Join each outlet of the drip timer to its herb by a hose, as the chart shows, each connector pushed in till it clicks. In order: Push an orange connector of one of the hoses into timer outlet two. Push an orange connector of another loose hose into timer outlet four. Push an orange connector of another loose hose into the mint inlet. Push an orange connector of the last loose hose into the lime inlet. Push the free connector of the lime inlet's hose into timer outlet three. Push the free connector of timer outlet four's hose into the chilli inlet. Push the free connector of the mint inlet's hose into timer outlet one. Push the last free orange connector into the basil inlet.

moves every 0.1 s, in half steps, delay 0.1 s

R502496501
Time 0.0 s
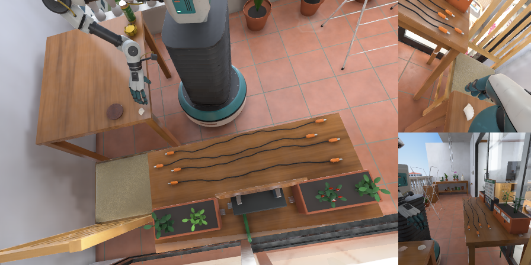C569 R390735390500600500487500401096t515488623i521606624m504606625r487607622l472604602e339632438

Rm500498500
Ri498500500m500481499r500489501l500498501
Ri496500500m500456485r500458494l502476507
Ri495500500m502444462r502436467l506446496
Rm502458456r503448447l507438468
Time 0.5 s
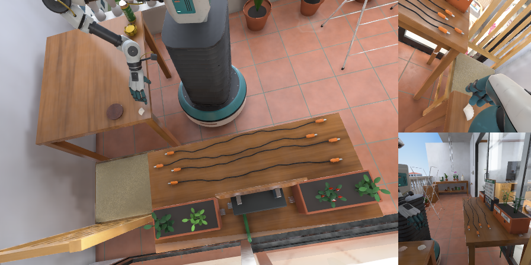C569 R390735390500600500487500401081t515488623i517606624m504562610r488564614l474578609e339632438

Ri498500500m502481468r502475456l504462454
Rr501496479l502488462
Rm500499494l500500484
Rt500501500i500499500m500500495r500501495l501500494
R511484490t500511501i499489501
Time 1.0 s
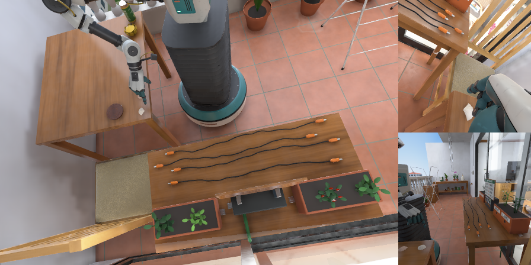C569 R390735390500600500487500401072t515488623i516605624m506543577r490539571l479539561e339632438

R524460473t500514501i500488501
R524458471t500514499i500485495
R514476485t500511493i500487488
Rt500513485i500486483
Rt501511485i501489488
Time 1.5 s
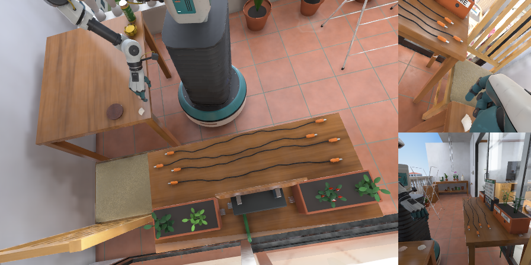C569 R394729385500600500487500401042t515507620i515583617m506543574r490540567l479539559e347621433

Rt501511489i501490494
Rt501511495i501490499
Ri501495500
Rt501506499i501495500
Rt500499499i501497499 B501501503
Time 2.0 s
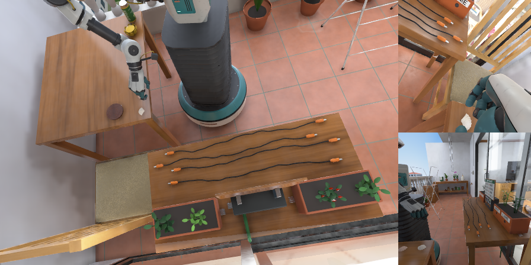C569 R393729385500600500487500401018t517524607i517569608m506543574r490540567l479539559e347621433

Rt501506497i502489495m500500498r500500498l500501499 B504504511
Rt500501500i500498500m500500501r500500499l500500501 B508508524
Rt500502501m500500501l500500501 B512512537
Rt500501500i500500501m500500501l500500501 B515516548
Rt500501501i499502501r500500501 B518519558
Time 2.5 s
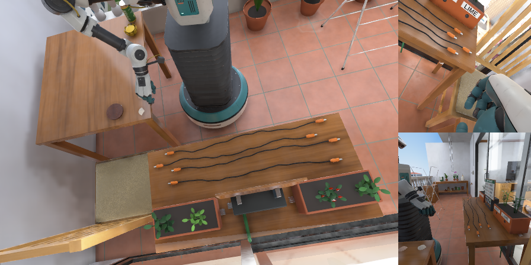C569 R405729376500600500495500400013t517527606i518565607m506543574r490540566l479539560e353621422

Rt500501500 B521522566
B523524572
B523525575
B523525574
B523524572
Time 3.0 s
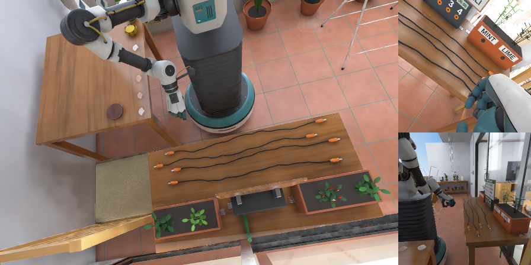C569 R446729353500600500521500402012t517528606i517566608m506543574r490540566l479539560e382621386

B521522567
B518520560
B516517550
B512512539
B508508527
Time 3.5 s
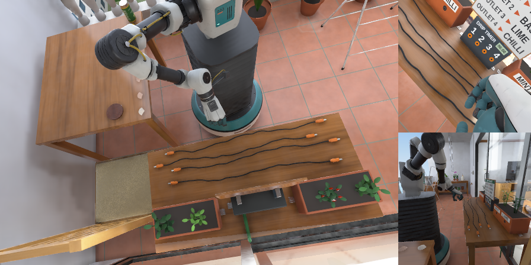C569 R484729343500600500543500410012t517528606i517566608m506543574r490540566l479539560e416622360

B504504513
hold
hold
hold
hold
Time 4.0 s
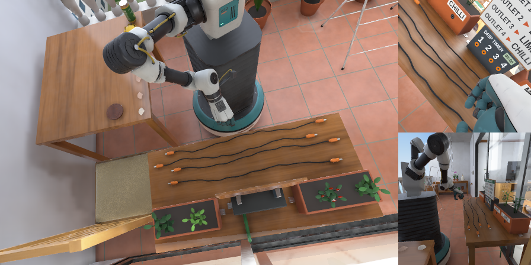C569 R490729343500600500546500411012t517528606i517566608m506543574r490540566l479539560e423622356

hold
R501496502
R500494497497500500500
R498490488494500500500
R498484478492500499500
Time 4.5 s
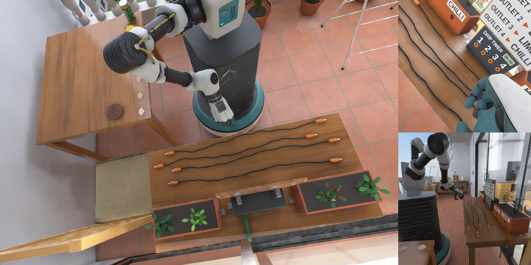C569 R490728341500600498546498411012t517528606i517566608m506543574r490540566l479539560e423622356

R497478471487500497500
R495472463485498497500
R491468455483498499500
R488464448479500500500
R482458442476502499500
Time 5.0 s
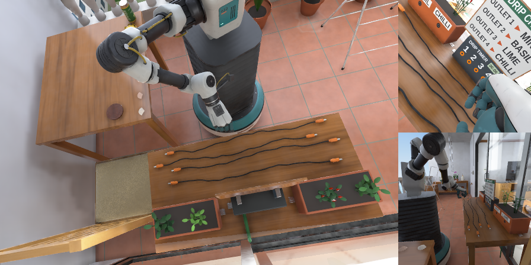C569 R488722331502599486547487412012t517528606i517566608m506543574r490540566l479539560e416623358

R479452437473502499500
R472448432472502500500
R463444431469504503500
R455440431467508504500
R447438430468510506500
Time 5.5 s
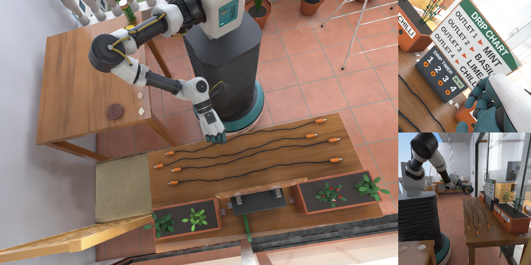C569 R480709312500592461545465417012t517528606i517566608m506543574r490540566l479539560e403629364

R439440431468512506500
R431440433468514509500
R423442436468516511500
R416446443471520512500
R409452451473524512500
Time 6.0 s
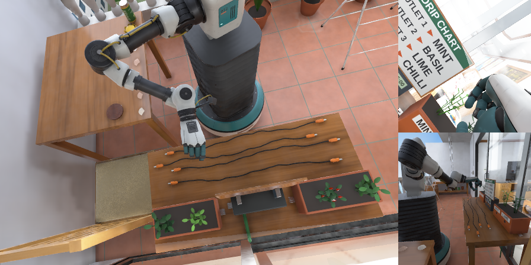C569 R461693292487577438538446425012t517528606i517566608m506543574r490540566l479539560e389643373

R404460457475526513500
R404470463479526515500
R403480472484528516500
R407490479489530515500
R409504485493530514500e508600519
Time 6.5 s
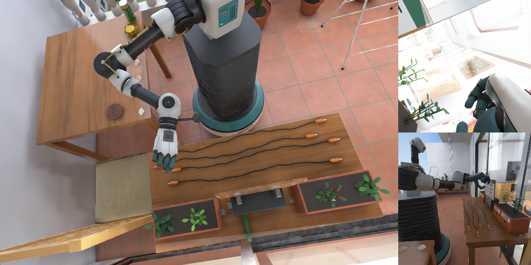C569 R434685281462563432527437427012t517528606i517566608m506543574r490540566l479539560e382667382

R417516491499530514500e518604519
R425526495503530513500e530604514
R436536499506528513500
R449542501510526512500
R463550505516524510500
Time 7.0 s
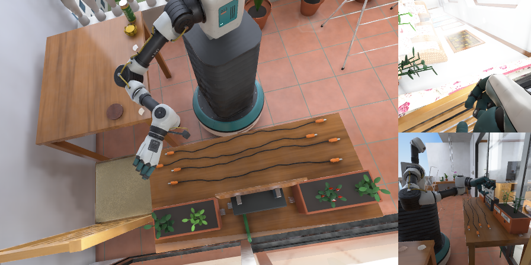C569 R413693280439558446515442420012t517528606i517566608m506543574r490540566l479539560e387693386

R475554508519520510500
R488556507521516509500
R499558508522514508500
R512556508524512506500
R521554509525508505500
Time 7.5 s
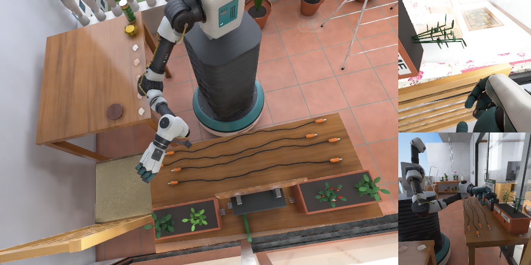C569 R408709282427561469505459409012t517528606i517566608m506543574r490540566l479539560e404713385

R528548508524504504500
R535546507524502504500
R540540508523500502500
R542536507521498503500
R542530507520498502500
